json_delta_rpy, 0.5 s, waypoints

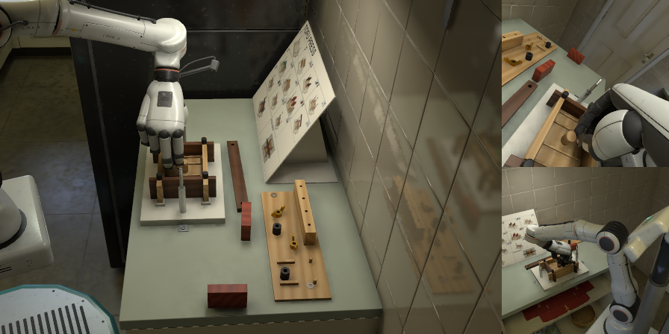R 515 -70 84, -2 -1 -100, -42 -91 1, 0, tips 22 62 175, 34 76 177, 9 75 177, -14 59 80, -31 59 73. Base. Camera 204 -1141 950, 34 70 -62, 91 -41 3

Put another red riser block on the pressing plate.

{"arm": {"position": {"x": -1.0, "y": 0.6, "z": 37.3}, "rotation": {"roll": -0.4, "pitch": -0.3, "yaw": 0.3}, "grip": 0.12, "thumb": {"thumb_x": -0.1, "thumb_y": -15.6, "thumb_z": 2.2}, "index": {"index_x": 0.6, "index_y": 10.5, "index_z": 1.2}, "middle": {"middle_x": 0.0, "middle_y": 12.4, "middle_z": 0.8}, "ring": {"ring_x": -0.1, "ring_y": -0.5, "ring_z": 8.9}, "little": {"little_x": 0.7, "little_y": -3.6, "little_z": 11.1}}, "base": {"forward": -0.2, "left": 0.1, "turn_left": 0.0}}
